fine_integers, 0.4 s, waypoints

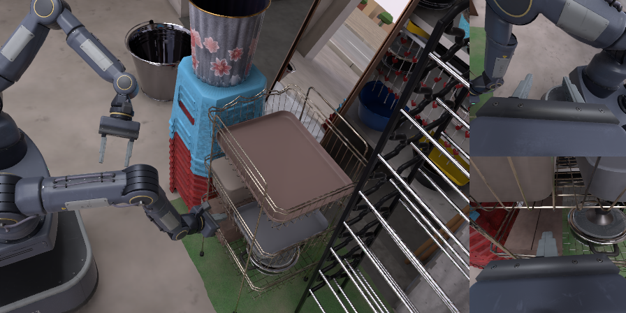R 685 -249 354, 87 15 -47, 17 -99 0, 0. L 356 -143 685, -43 -70 -57, -90 37 22, 60. Camera 191 -1015 1684, 37 56 -74, 89 -45 10
68496,-24888,35370,-26092,-2237,-15719,0,35632,-14257,68522,13394,-17623,4181,6006

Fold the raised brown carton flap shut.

60060,-27053,39525,-26095,-2231,-15704,5022,35641,-14254,68525,13404,-17627,4180,6006
